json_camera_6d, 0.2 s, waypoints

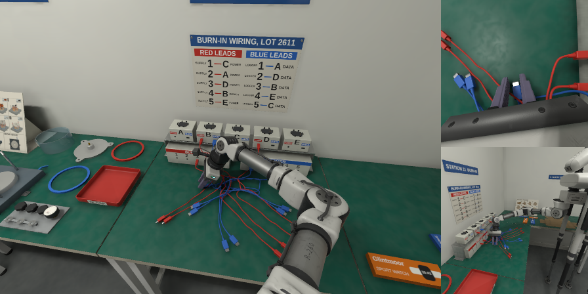R -80 151 821, -47 70 53, -6 -63 78, 22. Base. Head 7 39. Camera 657, 0 -78 -63
{"arm": {"position": [-0.080, 0.151, 0.821], "rotation": [-0.881, -0.335, -0.333, -0.057, -0.625, 0.778], "gripper": 0.022}, "base": [0.000, 0.000, 0.000], "head": [0.126, 0.675]}

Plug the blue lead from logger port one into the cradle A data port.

{"arm": {"position": [-0.073, 0.159, 0.827], "rotation": [-0.885, -0.331, -0.326, -0.052, -0.626, 0.778], "gripper": 0.022}, "base": [0.000, 0.000, 0.000], "head": [0.125, 0.675]}
